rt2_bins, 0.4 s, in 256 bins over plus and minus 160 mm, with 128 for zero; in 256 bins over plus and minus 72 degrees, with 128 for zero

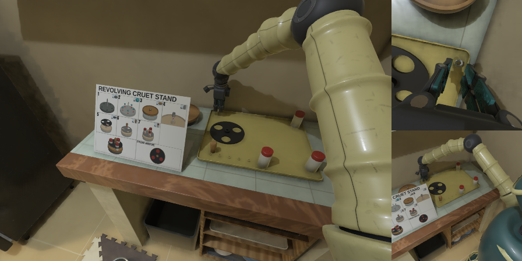R 964 -246 65, 21 -7 -97, 89 -40 22, 30. Base. Camera 135 -11 596, 76 -10 -64, -12 -99 0

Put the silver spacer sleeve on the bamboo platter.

0 129 127 121 128 128 128 186 128 128 128
